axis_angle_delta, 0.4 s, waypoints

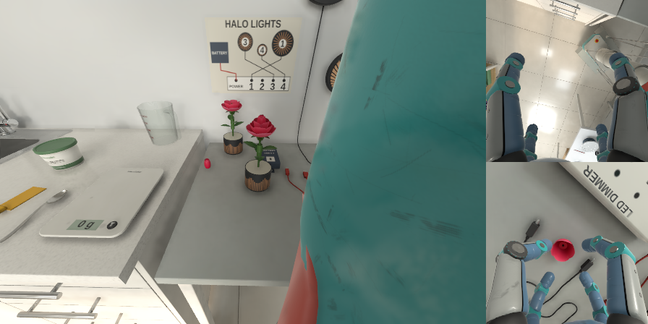R -63 -609 931, -1 1 -100, 93 37 0, 54, tips 0 -34 123, 34 0 123, 0 33 123, -34 0 123. L 411 214 1366, 0 0 -100, 0 -100 0, 126, tips 0 73 123, 73 0 123, 0 -73 123, -73 0 123. Base. Head -59 34. Camera 120 -76 1221, 42 -71 -56, -86 -51 0

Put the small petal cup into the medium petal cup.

right position: 0.6 -0.9 -2.7; rotation: -0.95 0.30 0.10 0.8; gripper: 5.4; thumb: 0.0 0.1 0.0; index: 0.0 0.0 0.0; middle: 0.0 0.0 0.0; ring: 0.0 0.0 0.0
left position: 0.0 0.0 0.0
base: 0.0 0.0 0.0
